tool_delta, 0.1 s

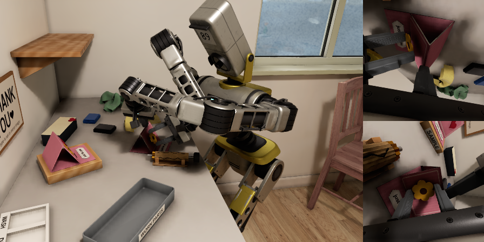R -80 468 919, -85 50 13, -50 -86 8, 45. L -122 429 948, 12 82 56, -97 -2 24, 0. Base. Camera 523, 1 40 92, 100 -4 0

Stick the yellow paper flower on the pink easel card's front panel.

R499501511500500500495 L503500504501501500500
